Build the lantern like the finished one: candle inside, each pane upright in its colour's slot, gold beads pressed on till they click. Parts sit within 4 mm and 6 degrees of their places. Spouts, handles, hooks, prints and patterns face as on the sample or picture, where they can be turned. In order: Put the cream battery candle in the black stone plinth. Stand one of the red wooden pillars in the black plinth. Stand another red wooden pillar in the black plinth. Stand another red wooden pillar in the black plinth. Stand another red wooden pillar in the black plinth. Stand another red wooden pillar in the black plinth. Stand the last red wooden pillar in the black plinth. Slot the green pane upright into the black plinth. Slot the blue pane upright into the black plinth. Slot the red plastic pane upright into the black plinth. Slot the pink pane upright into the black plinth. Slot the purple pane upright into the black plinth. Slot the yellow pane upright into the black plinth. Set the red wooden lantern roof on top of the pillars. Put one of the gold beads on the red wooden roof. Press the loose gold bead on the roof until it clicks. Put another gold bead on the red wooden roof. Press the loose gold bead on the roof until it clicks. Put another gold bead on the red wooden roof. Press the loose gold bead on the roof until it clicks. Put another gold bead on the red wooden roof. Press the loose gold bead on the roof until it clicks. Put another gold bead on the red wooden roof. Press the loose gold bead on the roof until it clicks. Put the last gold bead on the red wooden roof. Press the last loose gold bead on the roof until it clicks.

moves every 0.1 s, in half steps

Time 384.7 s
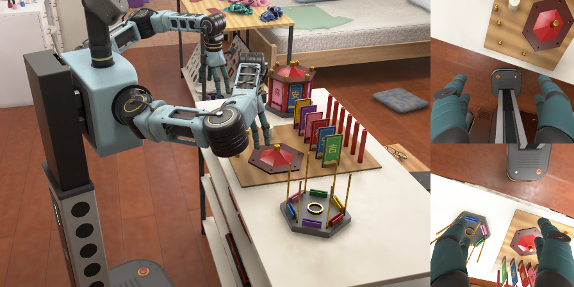C531 R527682565500600500449500586111t519434631i519566631m481566631r481434631e508638492 L500679648500600500551500414112t519566631i519434631m481434631r481566631e435634688

R496498500 L496500500t500499500i500501500m500501500r500499500
L484504509500498500500t500488500i500512500m500512500r500488500
L467514522498496502500
L442526541498494502500t500489500i500511500m500511500r500489500
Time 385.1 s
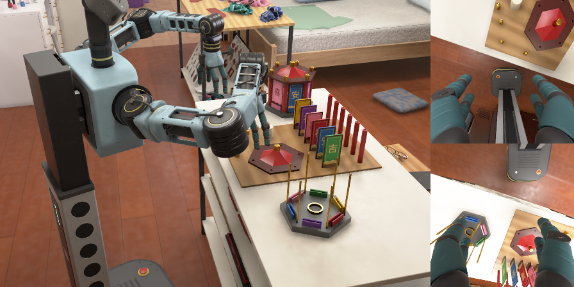C531 R527682565500600500449500586111t519434631i519566631m481566631r481434631e508638492 L498680650500600500552500415096t519555631i519444632m481444632r481556631e434634689

L419540558496492504500t500489499i500511499m500511499r500489499
L401548571496490506500t500489500i500511500m500511500r500489500
L392552577496490506500t500488500i500511500m500511500r500489500
L388554579496488506500t500488500i500512500m500512500r500488500
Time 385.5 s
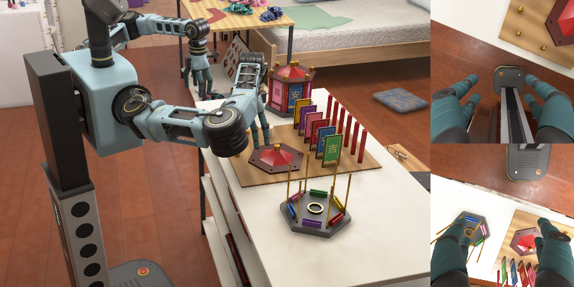C531 R527682565500600500449500586111t519434631i519566631m481566631r481434631e508638492 L483687660498600498556499417072t519543631i519455631m481455631r481545631e420639698

R498500500 L384556580496488506500t500488500i500511500m500512500r500488500
L382556578496488508500t500488500i500511500m500511500r500488500
L381556576496488508500t500495500i500511500m500511500r500489500
L379556572496488508500t500495500i500505500m500505500r500495500
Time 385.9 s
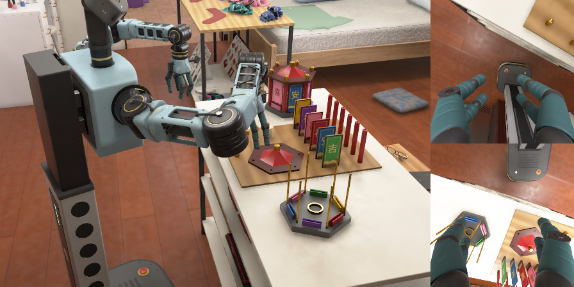C531 R527682565500600500449500586111t519434631i519566631m481566631r481434631e508638492 L465696673495600495562499421048t519531631i519467631m481468631r481532631e399645703

L377554568496488508500i500505500m500505500r500496500
L375554566496488506500t500495499i500506499m500506499r500494499
L375554564496488506500t500489497i500516496m500516496r500484496
L373554560494488506500t500501500i500501500m500501500r500499500
